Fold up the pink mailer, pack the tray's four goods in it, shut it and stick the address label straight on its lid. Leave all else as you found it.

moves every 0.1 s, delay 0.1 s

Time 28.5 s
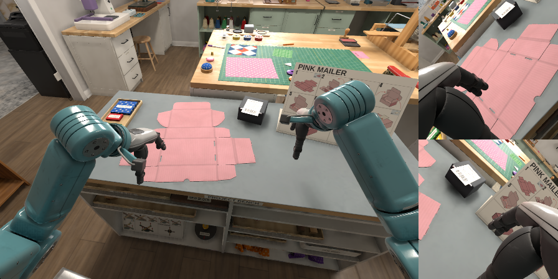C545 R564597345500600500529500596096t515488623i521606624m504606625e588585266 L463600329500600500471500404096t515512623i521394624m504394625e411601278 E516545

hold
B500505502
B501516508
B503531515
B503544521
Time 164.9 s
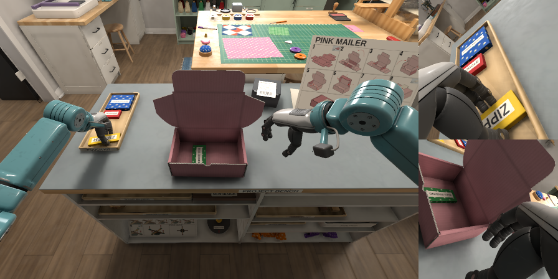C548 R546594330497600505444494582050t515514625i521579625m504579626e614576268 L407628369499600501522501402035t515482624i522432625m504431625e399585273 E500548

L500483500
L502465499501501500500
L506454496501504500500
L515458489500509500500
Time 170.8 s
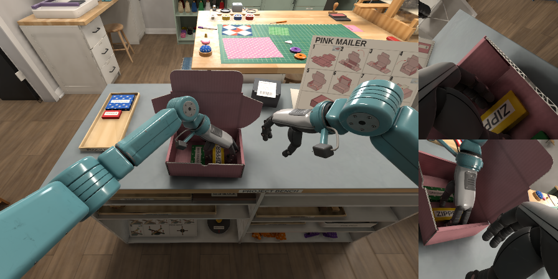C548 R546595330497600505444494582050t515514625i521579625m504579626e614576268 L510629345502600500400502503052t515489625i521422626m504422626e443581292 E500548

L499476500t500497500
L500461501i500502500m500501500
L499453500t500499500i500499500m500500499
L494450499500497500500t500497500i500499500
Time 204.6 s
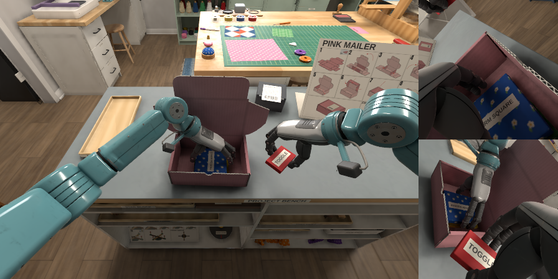C548 R546595320496600504430495571040t516516624i521571625m504571625e620573262 L504625339501600500400501505096t515516621i521391622m504391624e433584290 E500548

L500474500
L500459500
R498500501500499500500 L498451499499498500500
R485502507500492500500 L488455497500493500500
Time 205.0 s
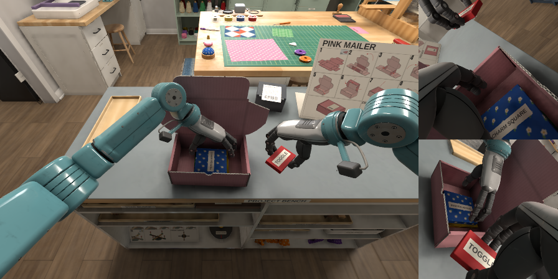C548 R546595320496600504430495571040t516516624i521571625m504571625e620573262 L504612339501600500400501505096t515516621i521391622m504391624e432581292 E500548

R470504513500485499500 L478467496500487500500
R462505516500482499500 L470481495500483499500
R462505516500482499500 L468490494500481499500
R464505515500482499500 L468495493500480499500
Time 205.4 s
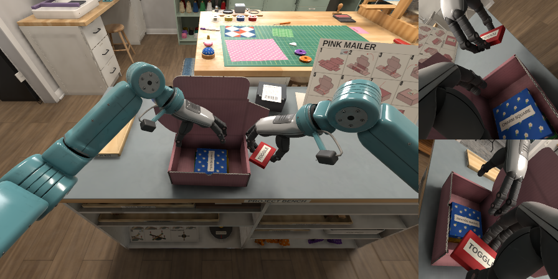C548 R534597326497600503416496555040t516516624i521571625m504571625e611577271 L494600337502600501401502484096t515516621i521391622m504391624e423578292 E500548

R464505516500481499500 L468496493500481499500
R463505516500481500500 L468497494500481499500
R462505516500482500500 L468496494500481499500
R463507516500482500500 L468496493500481499500
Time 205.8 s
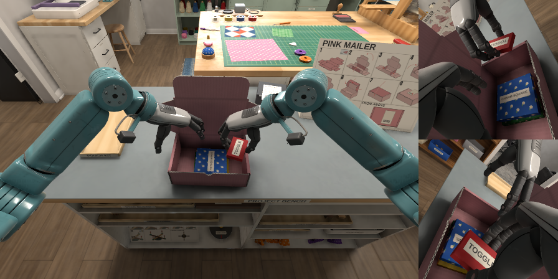C548 R518599333497600501404497529040t516516624i521571625m504571625e596577283 L480598335503600502410504457096t515516621i521391622m504391624e410581284 E500548

R465511515500482499500 L468496494500481500500
R473522512500486499500t499511498i500493499m500496499 L468496494500481500500
R482533508500491500500 L468496494500481499500
R492540503 L468496493500481499500
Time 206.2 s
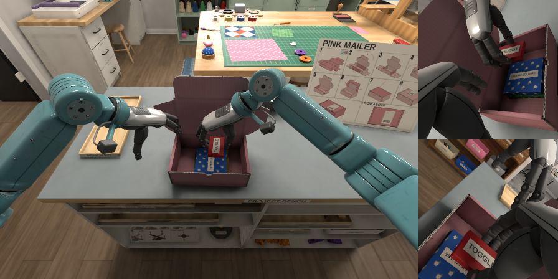C548 R505606338498600500400498507040t515516624i521571625m504571625e580576292 L466596332503600503426505433096t515516621i521391622m504391624e399582275 E500548

R497539501 L471496494500482500500
R500529500 L482498496500488500500
R500519500
R501510500
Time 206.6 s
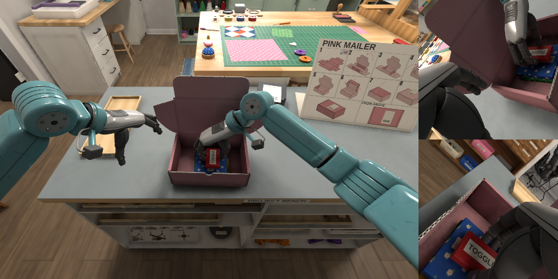C548 R504620339498600500400498505040t514516624i521571625m504571625e577581290 L456595330503600504442506419096t515516621i521391622m504391624e391581268 E500548

hold
hold
hold
hold
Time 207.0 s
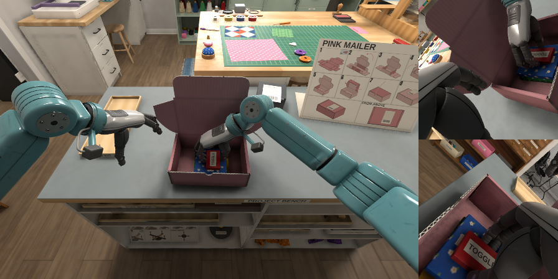C548 R504622339498600500400498505040t514516624i521571625m504571625e576582289 L456595330503600504442505419096t515516621i521391622m504391624e391581268 E500548

hold
R499500500t501512499m500496500
hold
R499499501
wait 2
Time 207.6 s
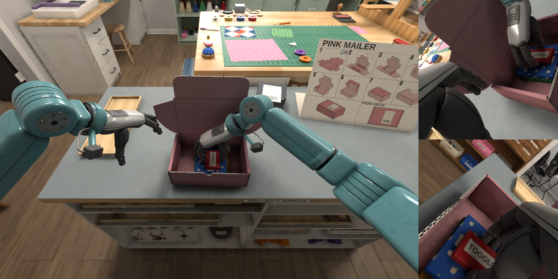C548 R504622339498600500400498505040t514516624i521571625m504572626e576582289 L456595330503600504442505419096t515516621i521391622m504391624e391581268 E500548

hold
Rt501506499i500496499m500497499
Rt500500499i500499500m500499500
Rt500499500i500501500m500501500
Rt500499500i500502500m500502500
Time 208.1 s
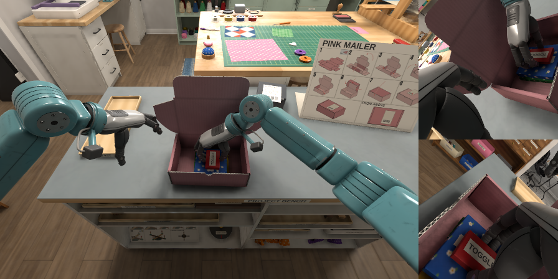C548 R504622339498600500400498505042t515515624i521571625m504572626e576582289 L456595330503600504442505419096t515516621i521391622m504391624e391581268 E500548

Rt500499500i500503500m500503500
Rt500498500i500503500m500503500
Rt500495500i500508500m500509500
Rt500497500m500507499
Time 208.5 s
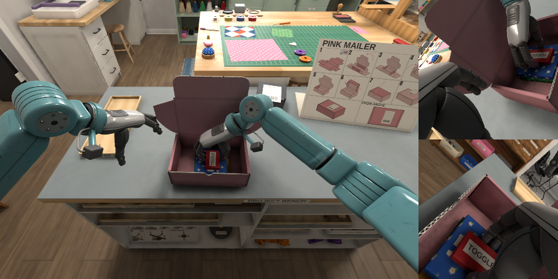C548 R504622339498600500400498505047t514513624i521574625m504575626e576582289 L456595330503600504442505419096t515516621i521391622m504391624e391581268 E500548

Rt501500500
hold
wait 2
R500495500
R500484500
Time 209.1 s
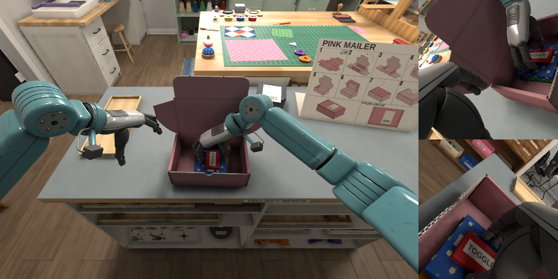C548 R504622339498600500400498505055t515512624i521581625m504582625e576582289 L456595330503600504442505419096t515516621i521391622m504391624e391581268 E500548

R500470500
R501459499
R507458498500504500500
R517466496500511500500
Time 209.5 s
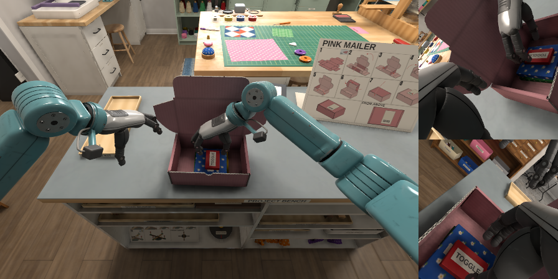C548 R504610339498600500400498505055t515512624i521581625m504582625e577578291 L456595330503600504442505419096t515516621i521391622m504391624e391581268 E500548

R525477495500515501500
R529488493500517501500 L500499500
R529494493500518501500
R528497493500518500500
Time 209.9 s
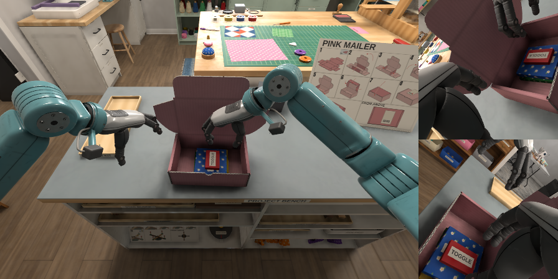C548 R513599337497600501403497525055t515512624i521581625m504582625e588577288 L456595330503600504442505419096t515516621i521391622m504391624e391581268 E500548

R528496494500517500500
R528496494500517500500
R529496494500518501500
R528496494500518501500
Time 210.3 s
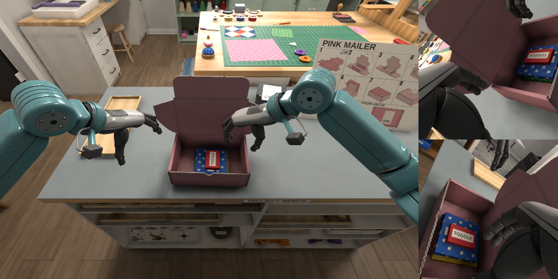C548 R525598334497600502413496549055t515512624i521581625m504582625e599578281 L456595330503600504442505419096t515516621i521391622m504391624e391581268 E500548

R528496493500517500500
R528496493500517500500
R528496494500518500500
R529496494500518500500
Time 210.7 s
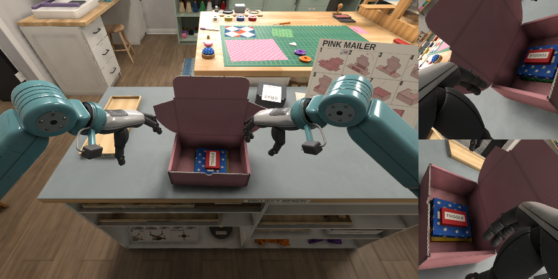C548 R537596331497600504429495570055t515512624i521581625m504582625e609577273 L456595330503600504442505419096t515516621i521391622m504391624e391581268 E500548

R522497495500513500500e517493486
R511499497500506500500
hold
hold
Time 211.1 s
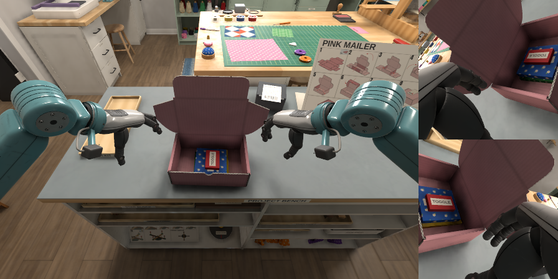C548 R546594329497600505443495582055t515512624i521581625m504582625e615575267 L456594330503600504442505419096t515516621i521391622m504391624e391581268 E500548

hold
R503491505502498508500t500496500i500505500m500505500 L519502499502507501500t500496502i500504502m500506501
R506482510505497515500 L538503497505515502500t500490503i500509503m500511501
R509479512507496518500 L547503497507518503500t500490503i500510503m500511501
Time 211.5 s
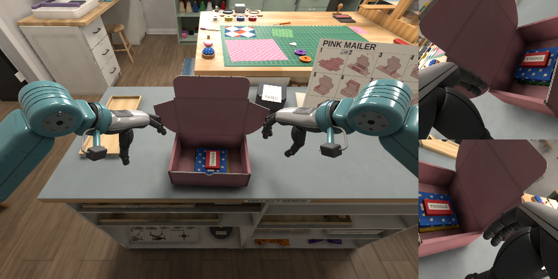C548 R547592331490599507443489581059t515510624i521584626m504584625e617575266 L462595330503600506436506423096t515514622i521393623m504394624e393582269 E500548

R508479511507496518500 L546502497507518503500t500492502i500508502m500510501
R508479511507496518500 L545503497506517503500i500509501m500512501
R508479512507496518500 L545503496506517503500t500495500i500512500m500512500
R508480512507496518500 L545503496506518502500t500490500m500512500
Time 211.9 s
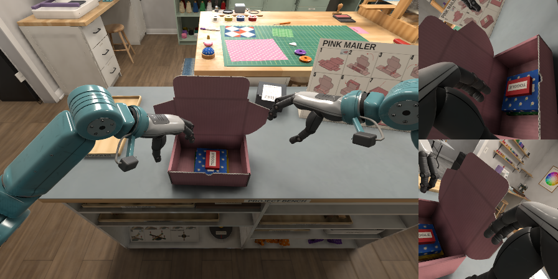C548 R549582336464592515444465575064t515508624i521586625m504586625e621574259 L481596329501599515418509443081t515504625i521406626m504409626e404584277 E500548

R508480512506495518500 L545503497506518502500t500489500i500509500m500512500
R507480512506496518500 L545503497506517502500t500489500i500511500m500512500
R507480512507496518500 L545502497506517502500t500489500i500511500m500505500
R507480512507496518500 L545503497506518503500t500489500i500506500m500504500
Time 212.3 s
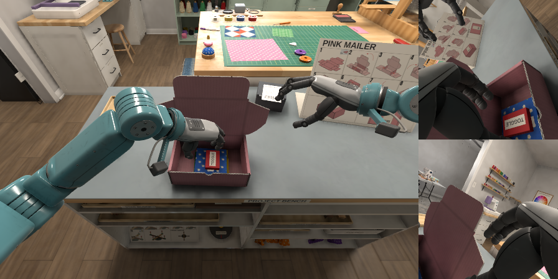C548 R551573341440577520452444568064t515508624i521586625m504586625e620577256 L501597327502597524406510467054t515491625i521420626m504424626e416585284 E500548

R506481513507496518500 L545503497507518502500t500490500i500505500
R500484516507496518500 L544503497507517502500t500495499i500506499m500504499
R491488520506496517500 L543505496506517502500t499500500i500502500m500501500
R475498525504497511500 L536517497505514502500t500499500i500502500
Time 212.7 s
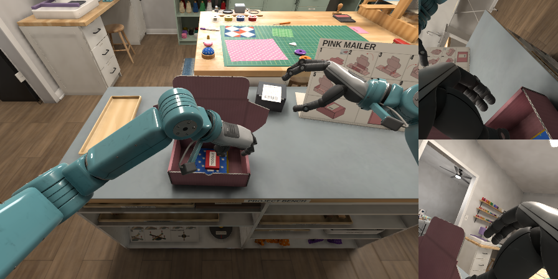C548 R552565347420556523465427558064t515508624i521586625m504586625e612585259 L520599326506595532401508494038t515481624i521428625m504428625e429583290 E500548

R464508526 L526527498504510501500t501489498i500507499m500503499
R473508516 L513520499502506500500t500498500i500499500m500499500
R490503505 L504507499i500497500m500499500
L501501499
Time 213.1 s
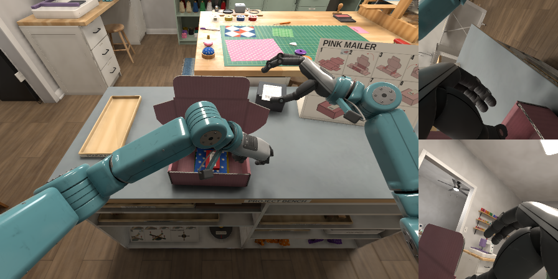C548 R541566356416550523469423556064t515508624i521586625m504586625e601589269 L530606326509593535400507507033t516477624i521429625m504428625e438584290 E500548

hold
hold
hold
hold
R500500500 L499499501
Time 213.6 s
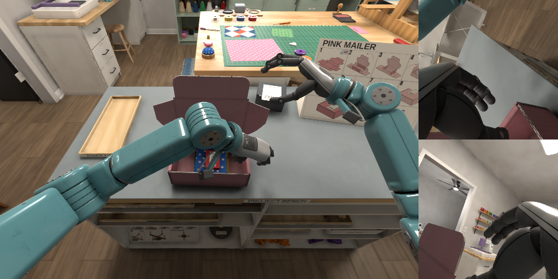C548 R541566356417550523469423556064t515508624i521586625m504586625e601589269 L530607326509593535400507507038t515479624i521427625m504427625e437584290 E500548

hold
hold
hold
R497502500 L500509500t500495500i500505500m500505500
R494505501 L501517499
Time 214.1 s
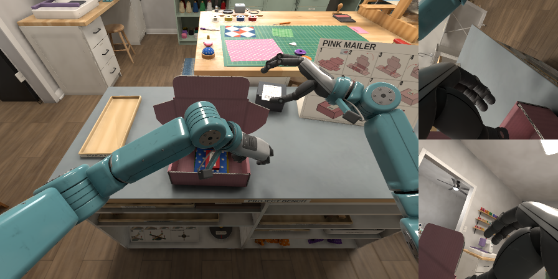C548 R541566356417550523469423556064t515508624i521586625m504586625e601589269 L529606326509593535400507507038t515479624i521427625m504427625e437584290 E500548

R492507501 L501520499t500495500i500505500m500505500
R492506501 L500518500t500496500i500505500m500505500
R492506500 L500512500t500496500i500505500m500505500
R492506500 Lt500496500i500505500m500505500
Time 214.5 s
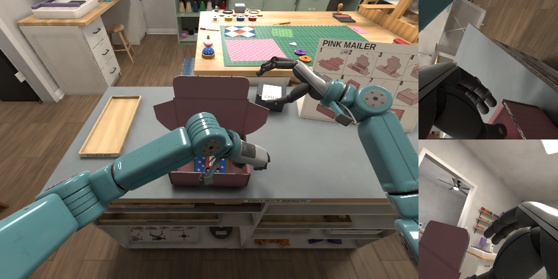C548 R538568356417550523469423556064t515508624i521586625m504586625e599590269 L530614326509593535400507507026t515474624i521433625m504433625e437587288 E500548

R492506501 Lt500496500i500505500m500505500
R492506501 Lt500496500i500505500m500505500
R492506501499500500500 Lt500496500i500505500m500505500
R493506501 Lt500496500i500505500m500505500
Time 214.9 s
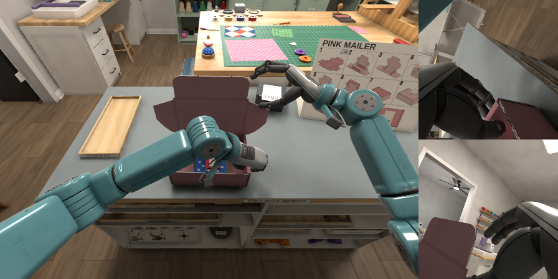C548 R535571356417550523469423556064t515508624i521586625m504586625e597592269 L530615326509593535400507507015t515469624i521439625m504440625e437587288 E500548

R493506501 Lt500495500i500505500m500505500
R493506500500501500500 Lt500495500i500506500m500500499
R492506500 Lt500495499i500504499m500502499
R492506501500499500500 L499501500t501483494i499511495m501507497
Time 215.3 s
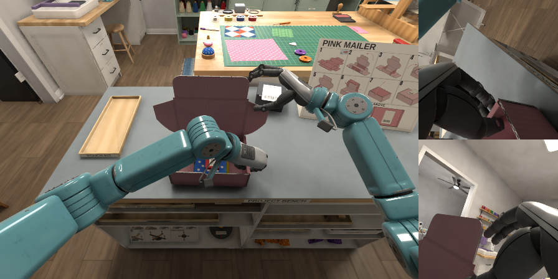C548 R532574357417550523469423557064t515508624i521586625m504586625e596593269 L530615326509593535400507507007t515466625i521444626m504443626e437587288 E500548

R494504502503493500500 L498505501t503473487i499518490m501511495
R497500502506486500500 L497508500t504470485i499521489m501511494
R498498502508482500500 L497508500
R498498502508482500500 Li496519491m500510495
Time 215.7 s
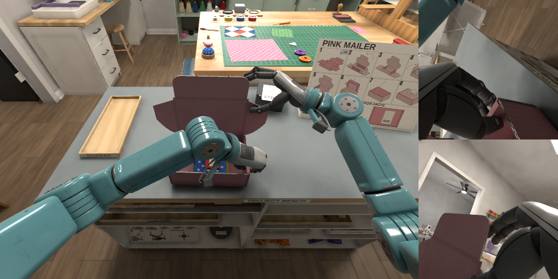C548 R529575357415550517464421550064t515508624i521586625m504586625e591592273 L529615326510593536401507507003t516463624i523445625m505444625e436588287 E500548

R499499499510485501500 Lt504472487
R499499497512487500500
R498499495515490498500
R498499494517493496500
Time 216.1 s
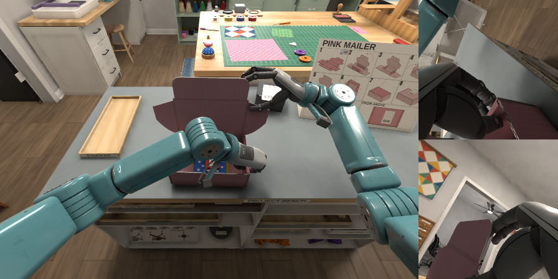C548 R528574356412548504455415528064t515508624i521586625m504586625e586587282 L529615326510593536401508507003t516463624i524445625m504444624e436588287 E500548

R498499493518496495500t499500500
R497499493518497495500
R497500493518498495500t496501500
R497501494519497495500t494502500i502501500
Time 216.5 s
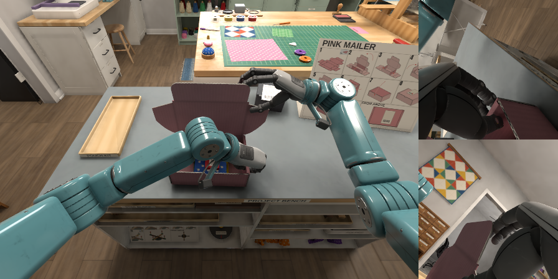C548 R528574353415551510449414503066t519506624i520586625m504586625e585586283 L529615326510593536401508507003t516463624i524445625m504444624e436588287 E500548

R497502494518495493500t492502500
R496502495517494491500t490502500
R496503496516493489500t488502500e504488507 Lt504471486i495520490
R496503496514492487500t487502499
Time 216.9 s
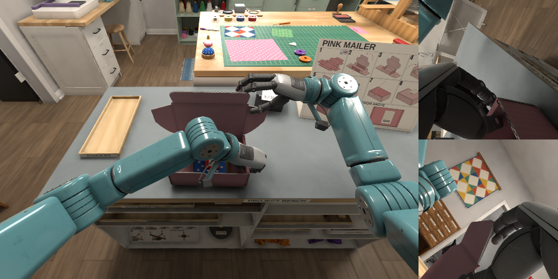C548 R527575351419555518442421479065t522507625i520587625m504586625e585585284 L529615326510593536401508507003t516463624i524445625m504444624e436588287 E500548

R496504497512492485500t485501499i503499500
R495504498511492483500t485500499
R495504498510492482500t485500499 L499507499
R495505498510493482500t486499499i503501501
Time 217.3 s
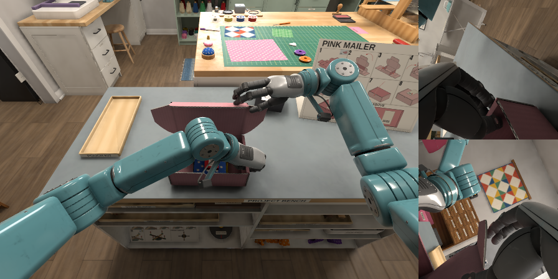C548 R526577349429567520431439460062t518509625i520586625m504586625e587580287 L529616326510593536401507507003t515463623i522445625m504444625e436588287 E500548

R495505498509494482500t487500498
R495505498508495482500t490499498
R496506499507496481500t493499499i502498500
R496506500506497482500t496498500i501498500
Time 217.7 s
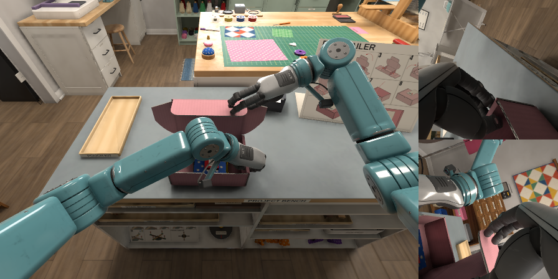C548 R525579348445581523423463448063t509509624i522588626m504586625e587574291 L529616326510593536401507507003t515463623i522445625m504444625e436588287 E500548

R498504500504498488500t499498500
Rt500498500i500498500
Rt502498500
Rt503497500i500498500
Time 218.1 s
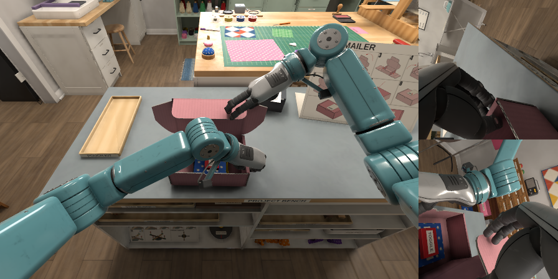C548 R524580347459587527420480444063t508509624i523587626m504586625e586570293 L529616326510593536401508507003t515463623i522445625m504444625e436588287 E500548

Rt504497500i499498500
R499502501500501499500t504495500i499502500m500503500
R496503501501504493500t504494500i499506500m500507500
R493504501502507487500i499507500
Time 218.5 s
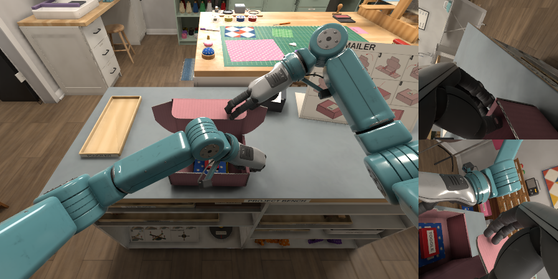C548 R524580347460588527420481444067t512505624i522587625m504587625e586570293 L529616326510593536401507507003t515463623i522445625m504444625e436588287 E500548

R492505501503509485500i499506499
R492506502503510485500
R493506503503511486500i500501500 Lt506472487i498521490m501510496
R494506503502510489500i500499501m501501501
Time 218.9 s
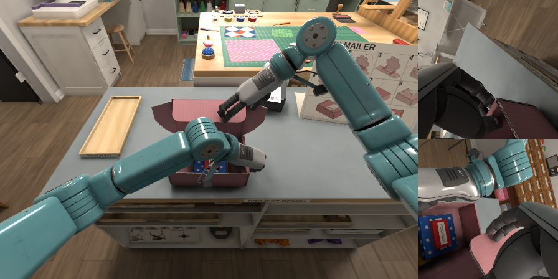C548 R522582348482592534411500453078t515501624i521595625m504593625e585568294 L529616326509593536401507507003t515463623i522445625m504444624e436588287 E500548

R498502501499504500500
R504497498496498511500
R511494498495497518500
R517493498495500519500m500501500
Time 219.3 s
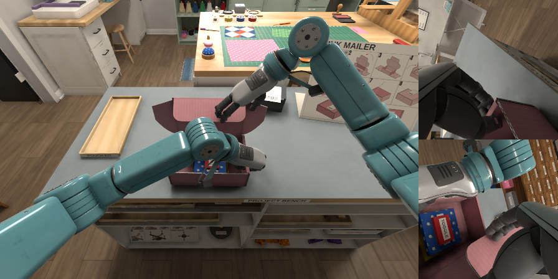C548 R521582348486593534409501459079t515500624i521594626m505594626e586568294 L529616326510593536401507507003t515463623i520445625m505444625e436588287 E500548

R524493499495504518500
R528493499495507518500m500499500
R529495499494509516500i501498500
R528497499492511514500e521510482
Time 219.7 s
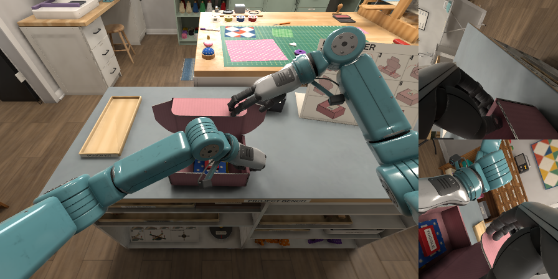C548 R529579347462588529410474464080t515500624i521595626m505594626e593574288 L529616326510593536401507507003t515463623i520445625m505444625e436588287 E500548

R526499499490512512500i501498500
R525500499489512510500
R523501499489512510500
R523501499489512510500i499500500
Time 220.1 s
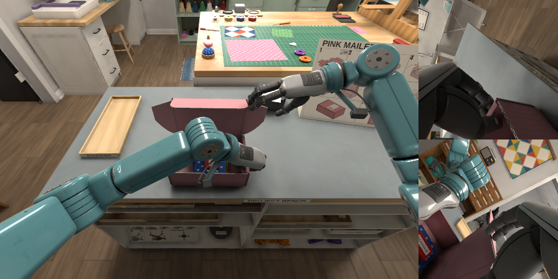C548 R540577346451584525413454484078t515500624i522593626m505594626e601578280 L529616326510593536401507507003t515463623i520445625m505444625e436588287 E500548

R523501499488512510500
R523503500488513510500
R523509504489513510500
R521517510492512510500
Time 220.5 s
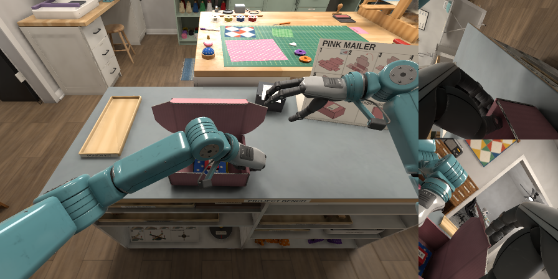C548 R550578345443579521420440509078t515500624i521593626m505594626e606582272 L529616326510593536401507507003t515463623i520445625m505444625e436588287 E500548

R515531520496510508500
R509541528500507506500 L499507500499500501500
R505546532503505505500
R503542530503505504500
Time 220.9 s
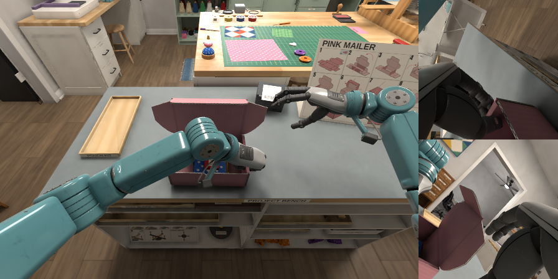C548 R556589353436573524431432525078t515500624i521593626m505594626e603587270 L529616326510593536401507507003t515463623i520445625m505444625e436588287 E500548

R501525518502503502500
R501508506
hold
hold
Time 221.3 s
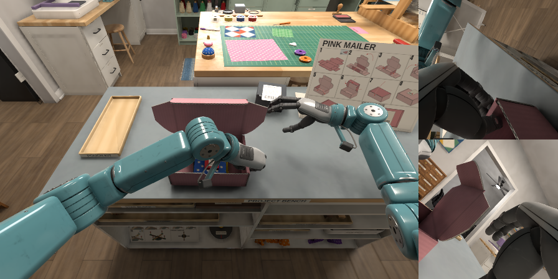C548 R557600361434570529435428525078t515500624i521593626m505594626e597588274 L529616326509593536401507507003t515463623i520445625m505444625e436588287 E500548

R490508502
R480515503499499500500
R475518504498499500500
R479517502498499500500
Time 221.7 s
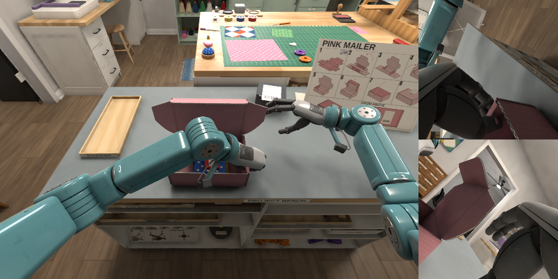C548 R553603361434570529435429525078t515500624i521593626m505594626e594589275 L529616326509593536401507507003t515463623i520445625m505444625e436588287 E500548

R491511492499499500500
R502505482
R505501476
R500500475e514511474
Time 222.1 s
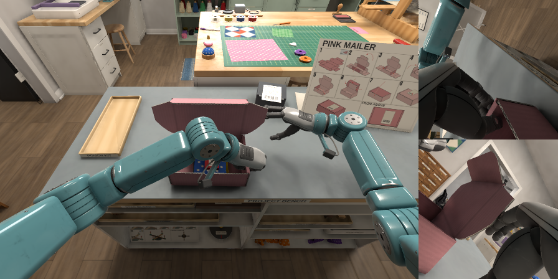C548 R548608358434571527434429526078t515500624i521593626m505594626e593592272 L529616326509593536401507507003t515463623i520445625m505444625e436588287 E500548

R494499476i501500500
R489498477
R485494480
R483490484i502503500
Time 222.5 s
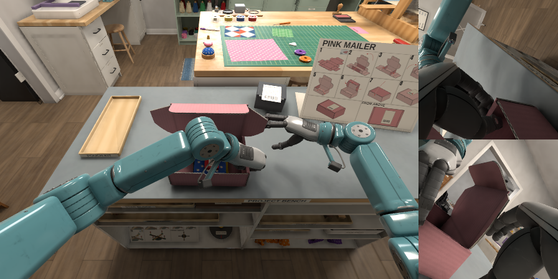C548 R546607347435571527434429526077t515500624i520591626m505594626e597597262 L529615326509593536401507507003t515463624i520445625m505444625e436588287 E500548

R481488486
R479487487i502504499
R478488490i502504499
R478488493i502505499
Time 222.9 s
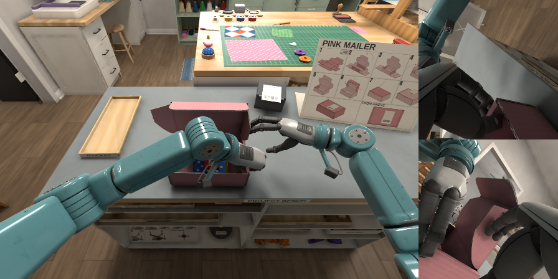C548 R539603341435571527434429526078t515500624i521591626m505594626e598599257 L529615326509593536401507507003t515463623i520445625m505444625e436588287 E500548

R477491498
R477494504
R479497512i499501500
R482499517i499498501m500502500
